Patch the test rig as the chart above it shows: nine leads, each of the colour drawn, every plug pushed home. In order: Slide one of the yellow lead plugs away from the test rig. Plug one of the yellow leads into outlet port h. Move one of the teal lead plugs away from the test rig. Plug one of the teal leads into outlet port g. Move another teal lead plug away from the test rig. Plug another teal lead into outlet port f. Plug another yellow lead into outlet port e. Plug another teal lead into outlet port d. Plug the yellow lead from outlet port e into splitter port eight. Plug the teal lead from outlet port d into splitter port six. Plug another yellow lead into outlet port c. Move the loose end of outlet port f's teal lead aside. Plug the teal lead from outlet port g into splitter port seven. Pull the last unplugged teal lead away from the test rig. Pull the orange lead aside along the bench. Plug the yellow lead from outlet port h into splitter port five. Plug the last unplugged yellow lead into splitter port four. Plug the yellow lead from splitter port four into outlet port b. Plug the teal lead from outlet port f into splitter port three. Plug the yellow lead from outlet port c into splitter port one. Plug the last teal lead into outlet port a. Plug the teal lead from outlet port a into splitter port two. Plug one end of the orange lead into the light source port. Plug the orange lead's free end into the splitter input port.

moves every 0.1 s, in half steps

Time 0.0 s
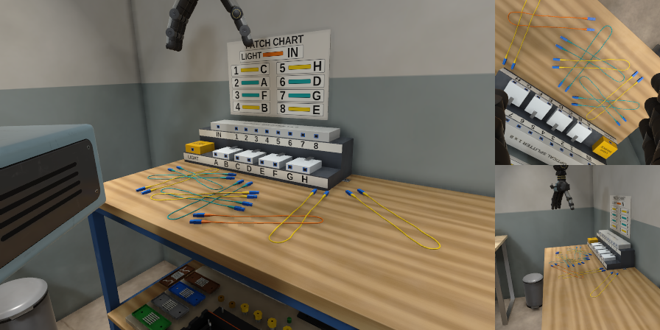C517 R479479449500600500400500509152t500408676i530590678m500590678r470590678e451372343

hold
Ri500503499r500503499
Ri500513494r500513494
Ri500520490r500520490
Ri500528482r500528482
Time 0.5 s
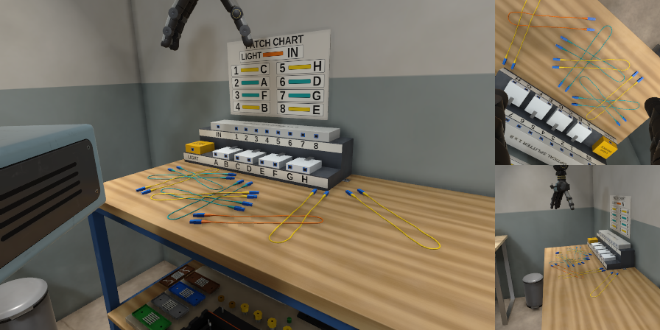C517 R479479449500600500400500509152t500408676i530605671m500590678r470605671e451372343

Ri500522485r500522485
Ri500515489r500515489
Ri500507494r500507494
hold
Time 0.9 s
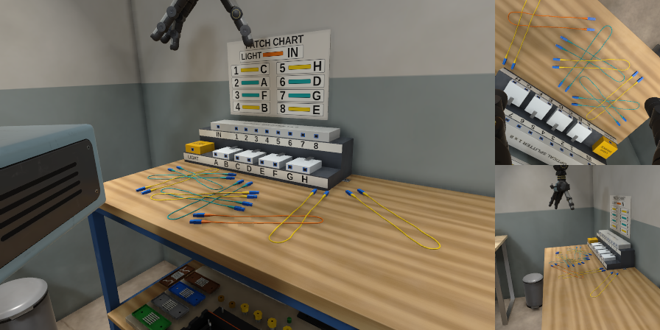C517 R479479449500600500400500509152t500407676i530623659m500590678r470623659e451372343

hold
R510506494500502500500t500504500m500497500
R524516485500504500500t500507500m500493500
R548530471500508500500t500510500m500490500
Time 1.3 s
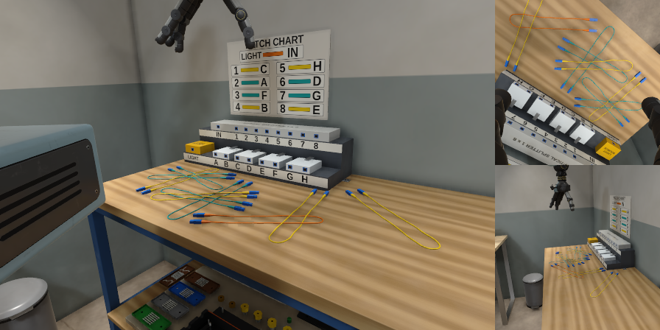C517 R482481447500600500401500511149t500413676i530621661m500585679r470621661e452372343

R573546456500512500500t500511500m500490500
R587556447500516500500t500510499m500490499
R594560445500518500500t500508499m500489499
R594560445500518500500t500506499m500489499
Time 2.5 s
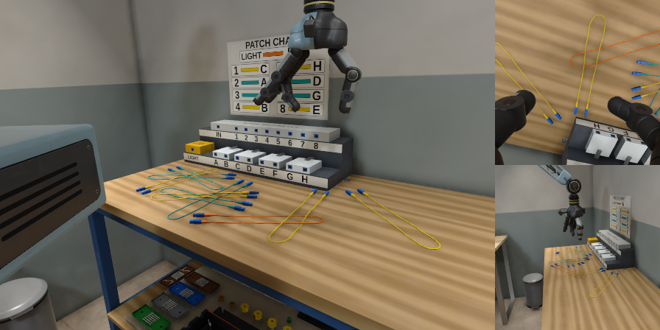C517 R539518413500600500411500545079t500441676i530620661m500543673r470621661e476380344

R594560443500518498500t500509500m500489485
R590556446500516498500t500509500m500490489
R580552452500514500500t500509496m500491494
R561540463500512500500t500511491m500490498
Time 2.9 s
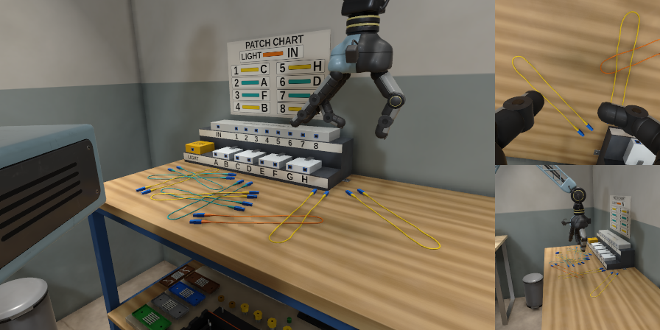C517 R557529403499600500416499554056t500451674i530620661m500530660r470620661e488386345

R544528474500508498500t500511486m500490499
R524516485500504498500t500511485m500493500
Rt500510489m500495500
Rt500509494m500496500
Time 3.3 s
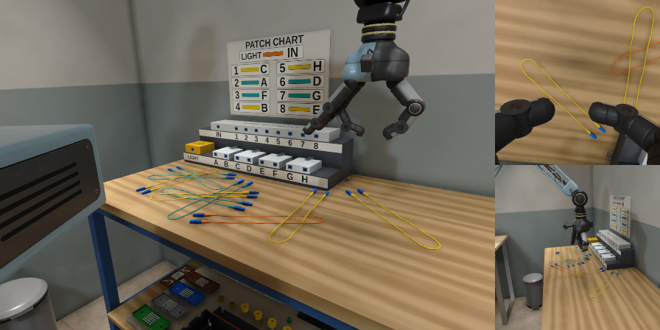C517 R561532400500600500418500557032t500466658i530620661m500521660r470620661e492389345

Rt500507499
Rt500506501m500498500
R500500498t500505501
Rt500506500 B500500501
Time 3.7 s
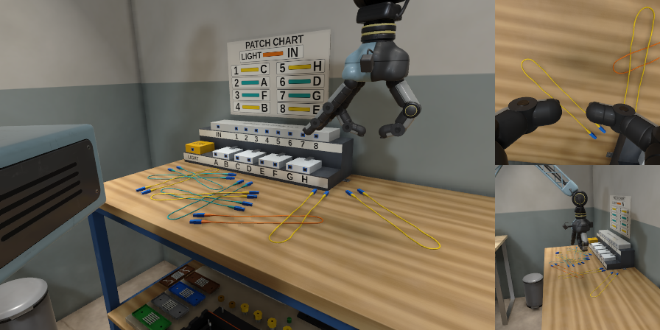C517 R561532400500600500418500557023t500472658i530620661m500519660r470620661e492389345

Rt500505500 B501500507
Rt500505500 B502500519
R497500503t500501500 B504500532
Rt500502499i500503497m500495498r500503497 B506500544
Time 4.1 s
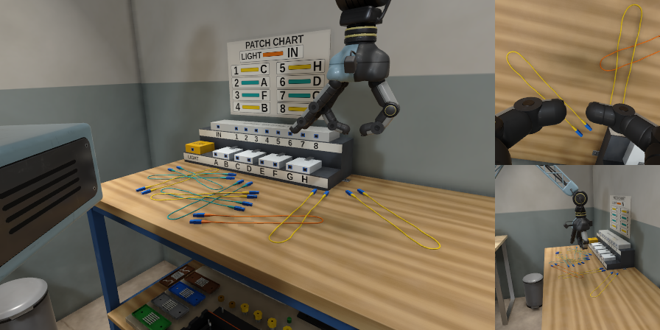C517 R553532409500600500414500551019t500476658i530620661m500519660r470620661e489389349

Rt500501500i500504496m500499500r500504496 B507500554
R498500501t500502499i500504496m500498499r500504496 B508500564
Rt500505498i500502498m500495498r500502498 B508501571
R498498501t500502500i500503497m500502501r500503497 B509501575
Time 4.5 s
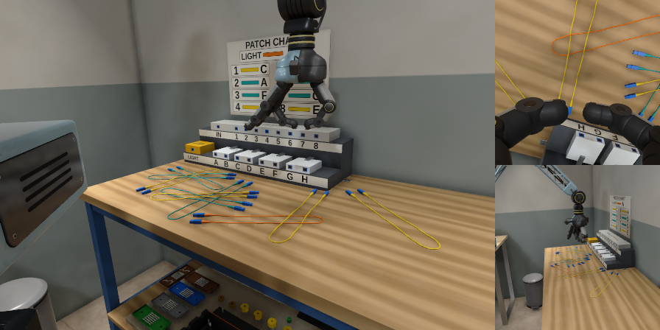C517 R527532434500600500406500535012t500479657i530619662m500515658r470619662e476389361

R498500501i500503497r500503497 B510501576
Ri500503497r500503497 B510501575
Ri500503497r500503497 B509501573
B508501568
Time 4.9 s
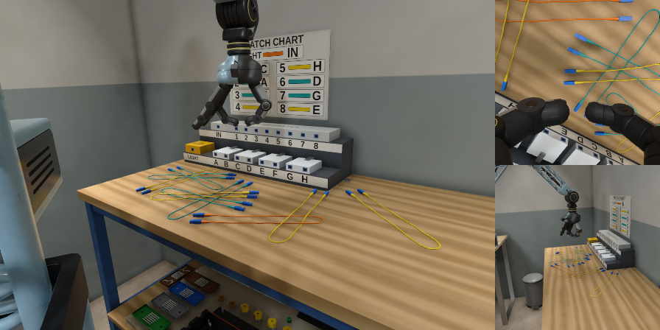C517 R492532455500600500401500514016t500479658i530616664m500518660r470616664e457389373

B508501561
B507500552
R502500500i500506495r500506495 B505500540
R502498499 B503500528
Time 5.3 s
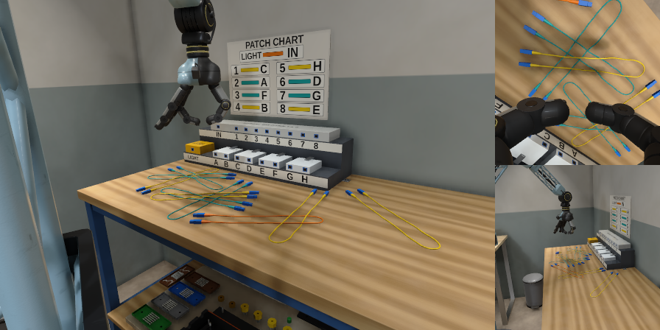C517 R467532464500600500400500500016t500479658i530617664m500518660r470617664e442389379

R505498497 B502500515
R504500499i500505496r500505496 B504500500
Ri500505496r500505496 B513500483
R502500500i500505496r500505496 B526499466
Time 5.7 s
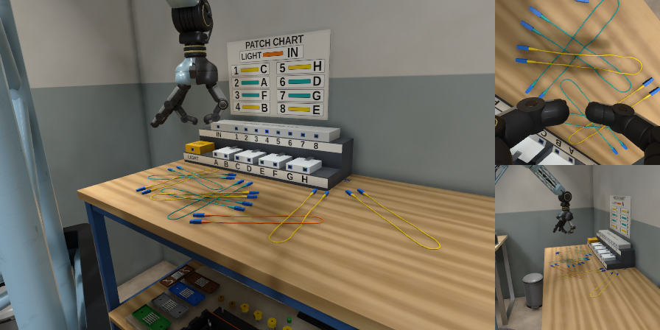C517 R468532466500600500400500502016t500479658i530622660m500518660r470622660e440389382

R501502502i500504496r500504496 B539498450
B547498440
R504500499i500503497r500503497 B551497435
B551497434
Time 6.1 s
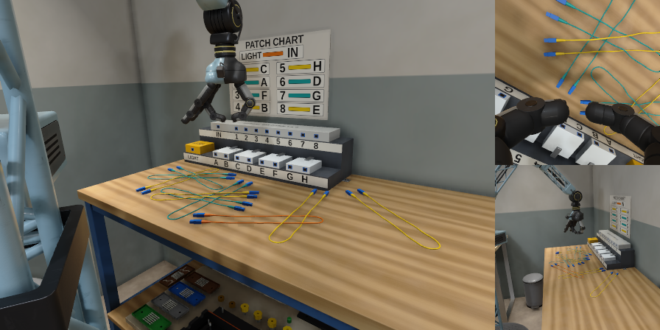C517 R486532473500600500401500516016t500479658i530621660m500518660r470621660e447389394

R502500499500502500500i500503497r500503497 B548497439
Ri500504496r500504496 B540498450
B529499464
R499498498i500503497r500503497 B515499481
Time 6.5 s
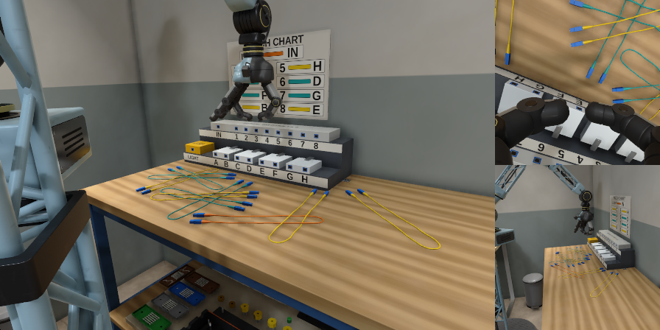C517 R506532478500600500405500532016t500479658i530621660m500518660r470621660e455389405

hold
R496498499
Ri500503497r500503497
R498500501500498500500
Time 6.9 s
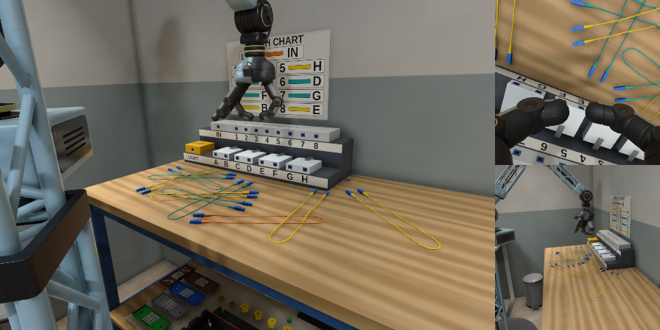C517 R507532478500600500405500532016t500479658i530620661m500518660r470620661e455389406

hold
Ri500503497r500503497
hold
Ri500503497r500503497
R500500500i500506494r500503497
Ri500507494r500503497
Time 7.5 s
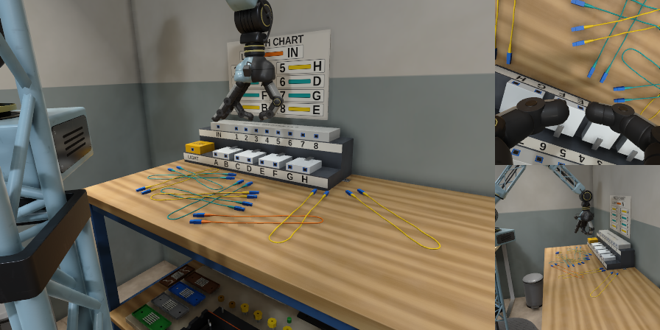C517 R506532477500600500405500532016t500479658i530618663m500518660r470617663e455389405

R504504499
R518516494500502500500i500503497r500505496
R536532488500506500500i500503497
R562554484500510500500
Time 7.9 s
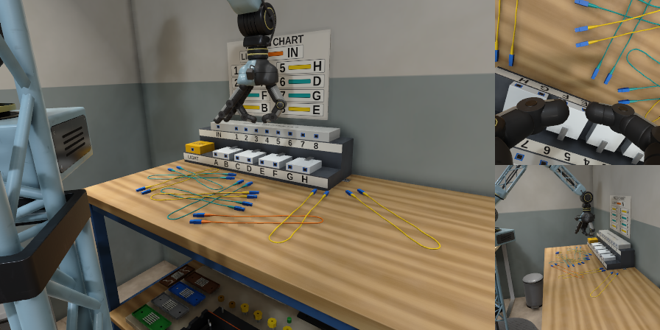C517 R510535476500600500406500533016t500479658i530621661m500518660r470619662e458391406

R579570480500512500500i500503497r500505496
R588580477500514500500i500505496r500504496
R591582475500516498500
R591582473502516499500r500504496
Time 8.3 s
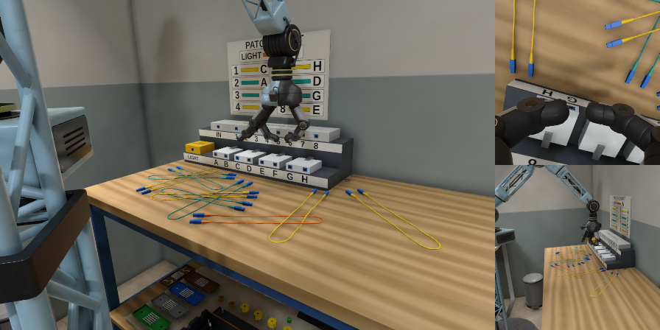C517 R525549472499600499409500541016t500479658i530621660m500518660r470621660e471402411

R589580475502514499500
R582572477502512499500
R568560482500510498500
R548544487500508498500
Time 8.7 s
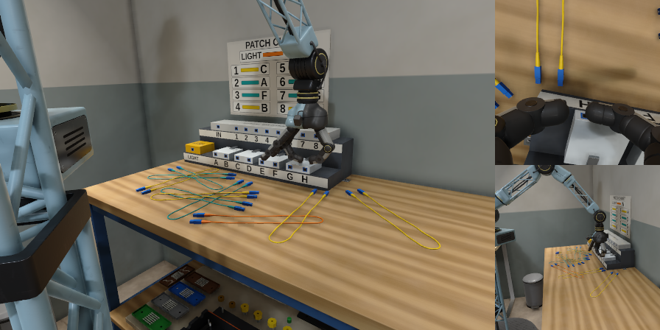C517 R544566467499600500414500550016t500479658i530623658m500518660r470621660e483415413

R531528491500506498500
R514512495
hold
hold
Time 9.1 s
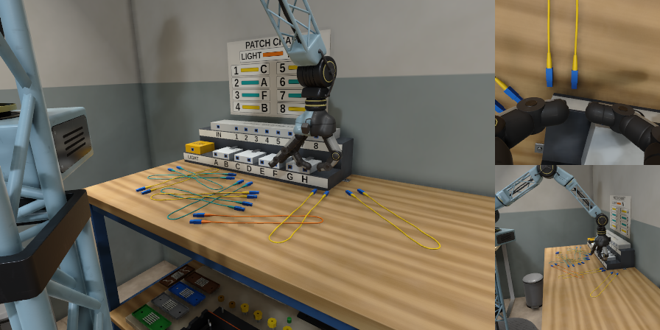C517 R548569466500600500415500553016t500479658i530623658m500518660r470621660e486419413

hold
R499514496501500502500
R498532491
R497548487501500502500r500505496
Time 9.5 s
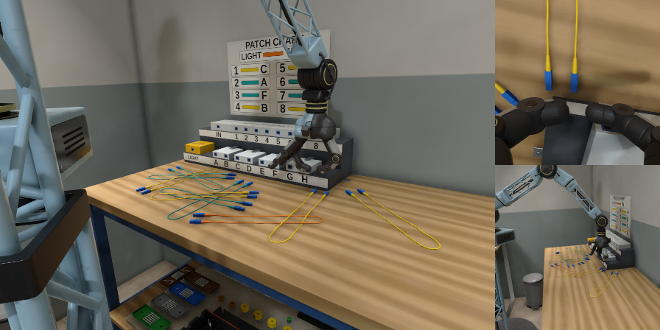C517 R548572465499600500415499553016t500479658i530624658m500518660r470621660e488420413

R495552488
R496550491501500502500r500503497
R497546495t500502500i500501499m500498500e515528508
R500534498t500505500m500495500e508522508
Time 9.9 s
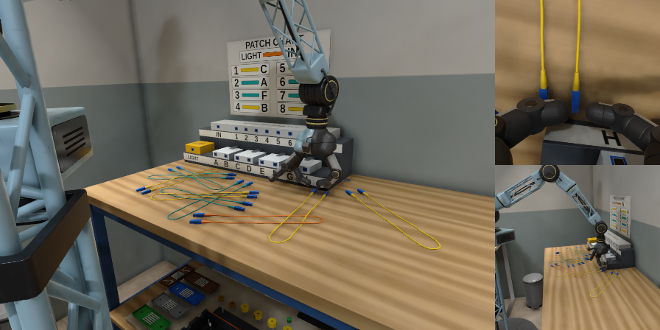C517 R547583463497600501415497553015t500479658i530623658m500518660r470625657e492426414

R498524500e502514507
R500510500t500504500m500495500
Rt500504500m500495500
Rm500495500
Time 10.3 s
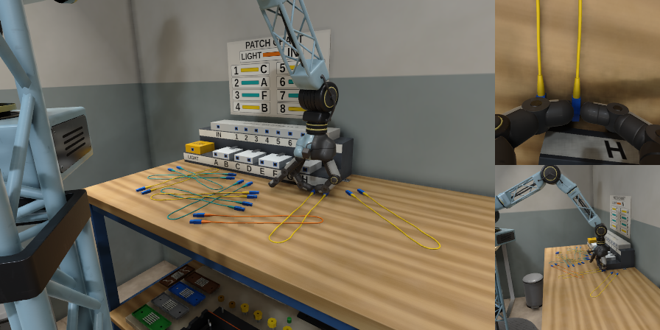C517 R547586463498600501415498553006t500484658i530623659m500513660r470625657e492428415

Rt500504500m500495500
Rt500500499m500499499
Rt500501498i500500499m500496497r500497503
Rt500502498i500497502m500495497r500493506
R498500500i500496503r500493506
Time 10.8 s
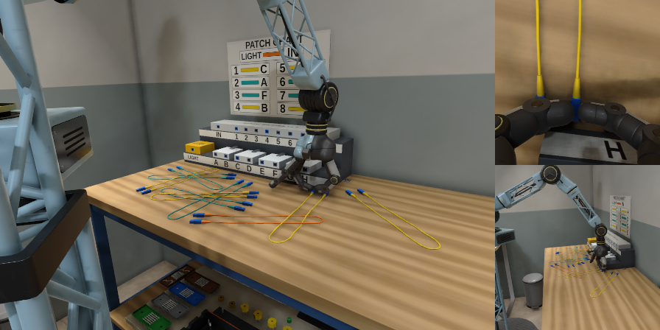C517 R547586463498600501415497553003t500484657i530619662m500510660r470623659e492428415

R498490493t500503499i500498502r500493506
R494480484r500493505
R484478463t500504498i500501499
R475484442i500499501m500494497r500496503
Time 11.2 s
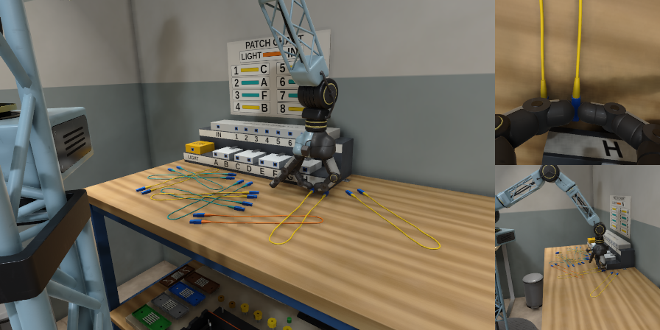C517 R546583460498600501415498553002t500485658i530615665m500510660r470613666e491424413

R468492428t500505498i500497502m500493497r500493505
R468496428i500497502m500492496r500492505
R472504437
R478510449t500505497i500495503r500495503
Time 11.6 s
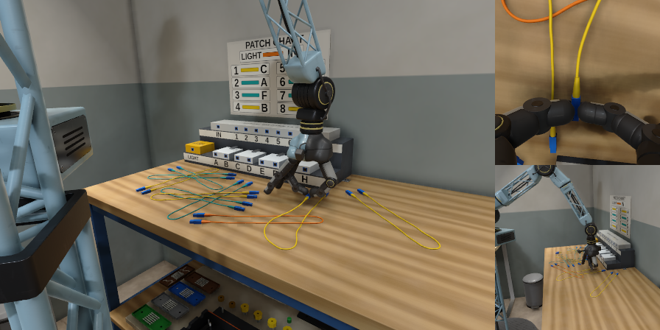C517 R540582446498600502415498553002t500485658i530611668m500510660r470605671e491417406

R487516468i500494504r500494503
R494518484t500504498i500497502m500494497r500496502
R499514496t500501499i500502499m500498499r500500499
Rt500499500i500504497m500501500r500503498
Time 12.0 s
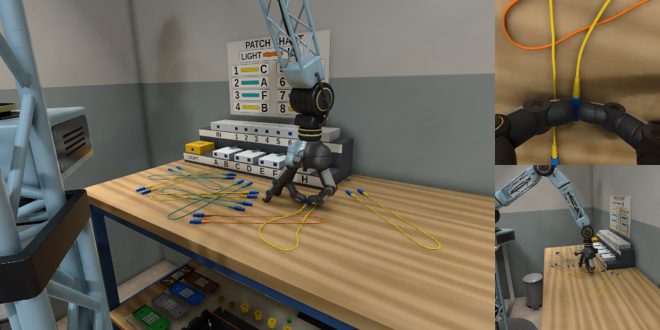C517 R538585442497600502415497553002t500485658i530608670m500510660r470602673e493417404

Rr500502499
R498502501t500498500m500502500r500500501
Rr500499501
Rt500496500m500504500r500500501
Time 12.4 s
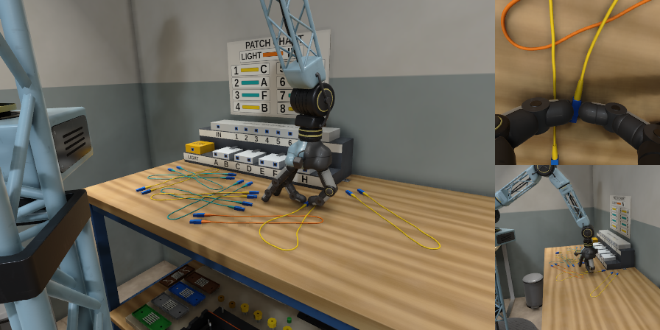C517 R538585442497600502415497553005t500483658i530610668m500512660r470605672e493417404

Rt500494500i500505497m500507500r500505497
Rt500496500i500509493r500508495
Rt500498500i500510492r500517487
Rr500517486
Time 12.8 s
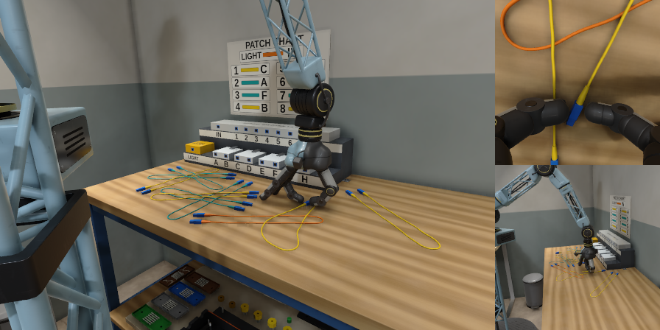C517 R538586442497600501415497553016t500479658i530616664m500518660r470613666e493418405

Ri500509492r500510491
Rr500504496
Ri500509492
Ri500505496r500501499
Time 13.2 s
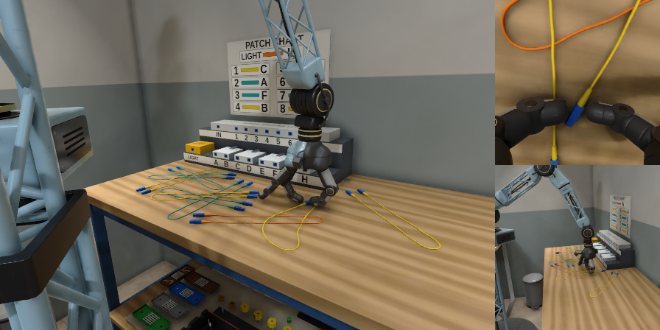C517 R538586442498600501415497553016t500479658i530621660m500518660r470624657e493418405

Ri500505496
Ri500502498
R500496500r500501500
R502476500
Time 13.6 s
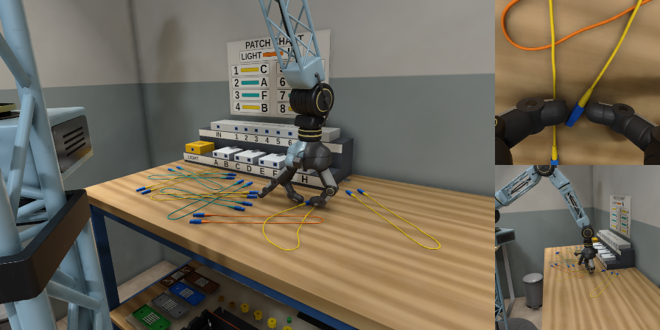C517 R538585442498600501415497553016t500479658i530623658m500518660r470625657e493417405

R505456505i500502498
R520448519
R536458536500500498500
R558470556499500498500e494516525
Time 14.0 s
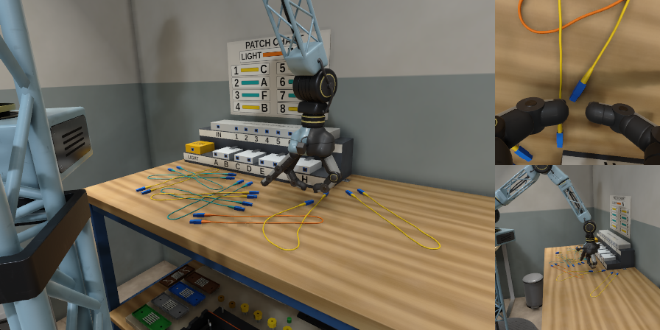C517 R542576445498600502415498553016t500479658i530623659m500518660r470625657e490413404

R568480566497500497500
R557486560
R540492539
R520494517500500498500
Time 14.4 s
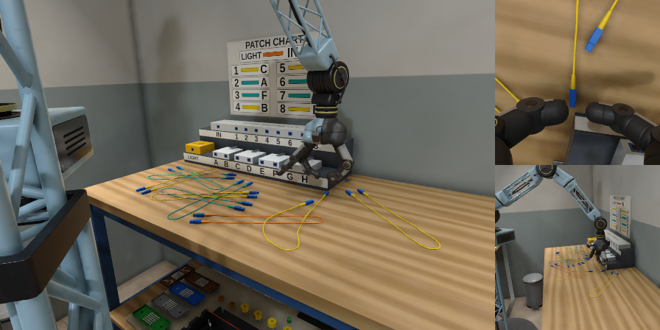C517 R553573457499600500415499553016t500479658i530623659m500518660r470625657e491420409

R507498506
hold
hold
R494510490502500500500
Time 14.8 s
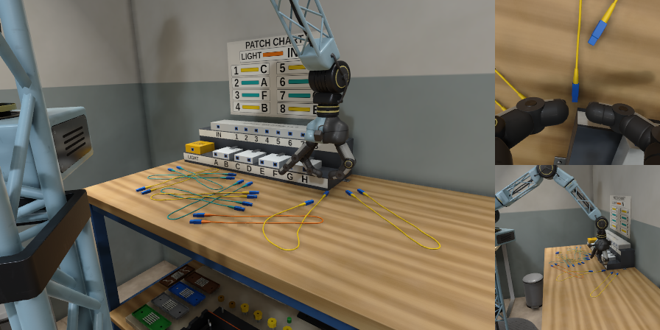C517 R554573457500600500415500552016t500479658i530623659m500518660r470625657e491420410

R490524483503500503500
R486536474503500505500
R488542474504500507500
R488542481
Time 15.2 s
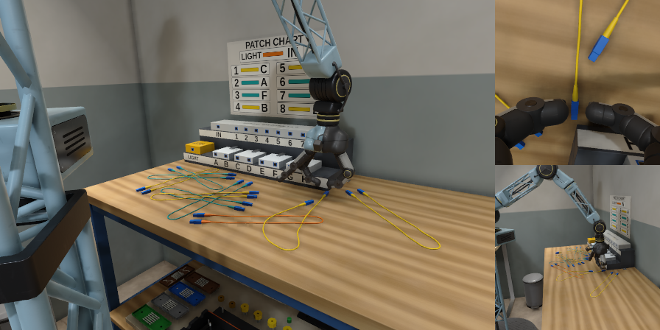C517 R552579453497600502415496552016t500479658i530623659m500518660r470625657e495422407

R493540486t500502500i500502498m500498500
R495530495502500500500t500505500m500495500
R497522497t500505500m500495500
R500510498t500505500m500495500
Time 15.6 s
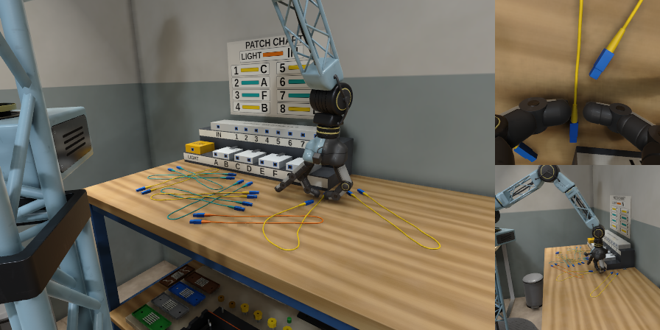C517 R551586451495600503415494552010t500482658i530622660m500515660r470625657e498426406

Rt500504500m500495500
R500500502t500504500m500495500
Rt500504500m500495500
Rt500504500m500496500
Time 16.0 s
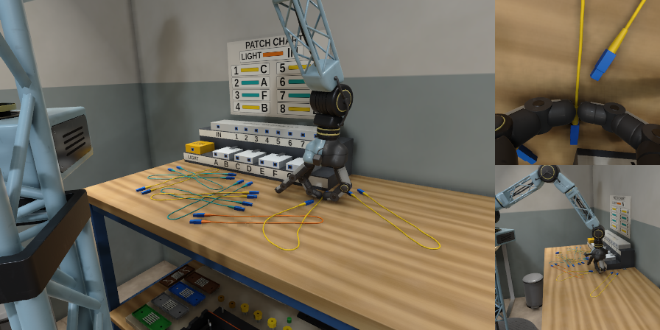C517 R551587451495600503415494552000t500486658i530622660m500509660r470625657e498426406

Rt500504500
Rt500502498m500495497
Ri500501499m500494496r500498502
Rt500504497i500499500m500492495r500496503
